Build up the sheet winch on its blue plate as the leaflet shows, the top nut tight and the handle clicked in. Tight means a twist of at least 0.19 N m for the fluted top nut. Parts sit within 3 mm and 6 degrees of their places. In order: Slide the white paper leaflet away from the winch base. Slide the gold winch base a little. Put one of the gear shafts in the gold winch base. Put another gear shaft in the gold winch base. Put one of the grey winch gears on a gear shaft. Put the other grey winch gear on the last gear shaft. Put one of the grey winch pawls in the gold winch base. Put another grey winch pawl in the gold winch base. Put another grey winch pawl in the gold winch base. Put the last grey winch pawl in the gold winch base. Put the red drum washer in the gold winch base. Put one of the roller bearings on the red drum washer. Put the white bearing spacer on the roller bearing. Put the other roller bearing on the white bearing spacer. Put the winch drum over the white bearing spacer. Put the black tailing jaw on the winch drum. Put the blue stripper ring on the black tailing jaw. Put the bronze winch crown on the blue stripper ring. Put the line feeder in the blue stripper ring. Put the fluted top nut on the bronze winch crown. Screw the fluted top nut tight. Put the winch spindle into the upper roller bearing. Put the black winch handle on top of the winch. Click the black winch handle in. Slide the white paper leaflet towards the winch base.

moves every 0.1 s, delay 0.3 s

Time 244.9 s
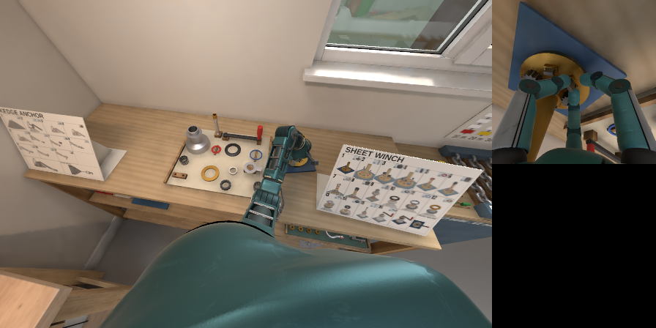C556 R556664368508598516401510491016t500485652i516509652m487507651e512627297

Rt500499500i501500500m501500500
Rm499500500
Rt500499500i501501500m499501500
Rt500498500i502501500m498501500
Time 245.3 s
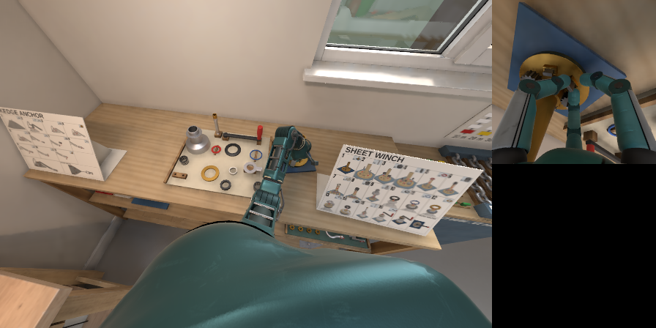C556 R556664368508598516401510491017t500485652i517510652m487508652e512627297

Rt500497500i503502500
Rt500494500i504502500m495503500
Ri502501500
Rt500496500i501501500m496502500
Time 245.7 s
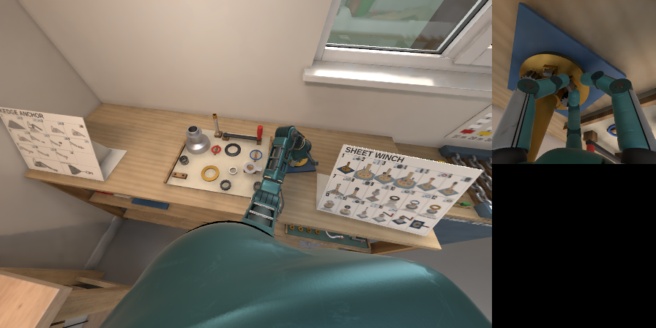C556 R557664368508598516401510491021t500482652i518510652m485509652e512627297

hold
Rm498501500
Rm498501501
hold
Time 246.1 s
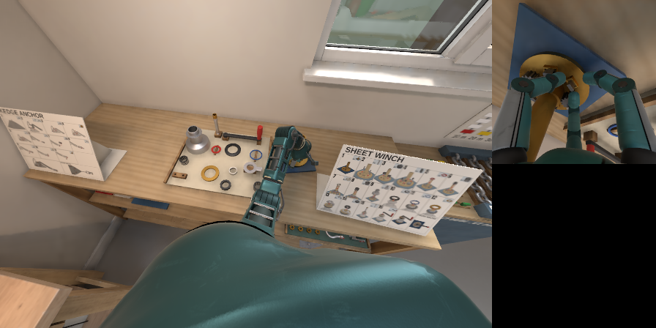C556 R557664368508598516401510491030t500476652i520512652m481511652e512627297

hold
R499495500
R499488499
R498482495
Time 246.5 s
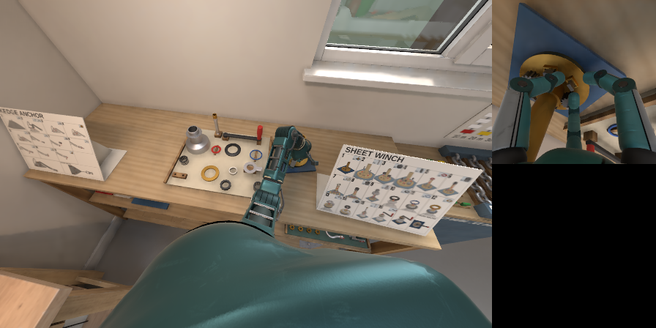C556 R557664368508598516401510491031t500476652i521512652m479512652e512627297

R496479490
R494479487
R494483488
R496489491
